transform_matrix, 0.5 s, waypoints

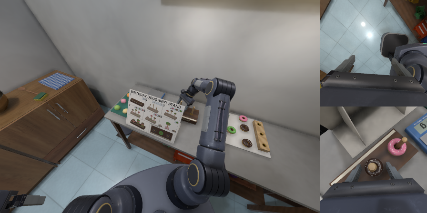R 539 -324 875, -13 49 -86, 97 26 0, 73. L 142 401 1086, 0 0 -100, 0 -100 0, 110. Base. Camera 47 -21 1530, 63 -17 -76, -26 -96 0
right matrix: -0.223 0.966 -0.129 0.539 0.835 0.257 0.487 -0.324 0.503 0.001 -0.864 0.875; gripper: 0.073
left matrix: 1.000 0.000 -0.002 0.142 0.000 -1.000 0.001 0.401 -0.002 -0.001 -1.000 1.086; gripper: 0.110
base: 0.000 0.000 0.000

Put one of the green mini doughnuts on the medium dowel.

right matrix: -0.223 0.966 -0.130 0.521 0.835 0.258 0.487 -0.337 0.504 0.000 -0.864 0.984
left matrix: 1.000 0.000 -0.001 0.141 0.000 -1.000 0.001 0.401 -0.001 -0.001 -1.000 1.086
